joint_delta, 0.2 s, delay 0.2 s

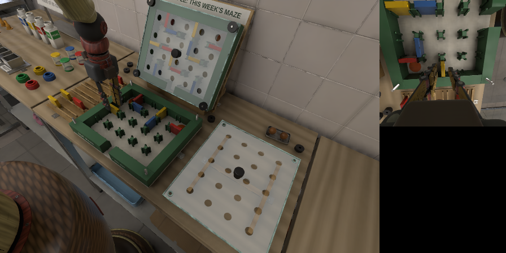R joints -33 19 39 95 2 30 114, 450 283 933, -5 -1 -100, -99 -13 5, 32. Torso joints 332. Base. Camera 220 -294 1453, 51 41 -76, 67 -74 5

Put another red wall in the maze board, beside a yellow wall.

R463478484506501533537500 B500500500
